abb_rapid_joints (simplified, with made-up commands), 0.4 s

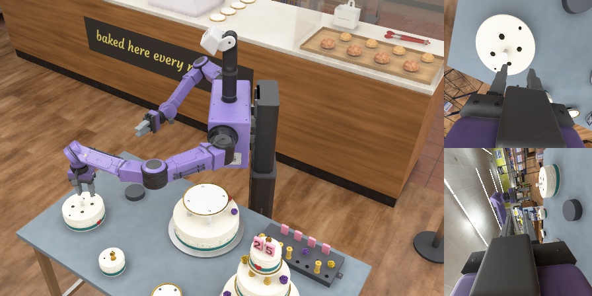R joints 70 68 83 131 102 -18 -115, 462 -42 941, 52 85 0, 0 0 -100, 22. L joints 94 42 85 67 -51 -109 -37, 620 305 882, -1 -1 -100, -99 12 1, 44. Torso joints 663. Base. Camera 18 1662 2202, 3 -79 -62, -100 -4 1
T_ROB_R: MoveAbsJ [70.3,67.9,83.4,131.0,102.3,-18.0,-114.5], v10, fine, tool0;
T_ROB_R: g_MoveTo 21.6;
T_ROB_L: MoveAbsJ [94.3,42.0,84.9,66.5,-50.7,-108.7,-37.4], v10, fine, tool0;
T_ROB_L: g_MoveTo 43.6;
Set_torso [663.5];
Set_base [0.0,0.0,0.0];

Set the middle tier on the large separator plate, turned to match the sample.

T_ROB_R: MoveAbsJ [70.2,67.9,83.4,131.0,102.1,-18.1,-114.4], v10, fine, tool0;
T_ROB_L: MoveAbsJ [90.6,32.8,87.3,52.9,-53.9,-107.3,-46.2], v150, fine, tool0;
Set_torso [664.3];
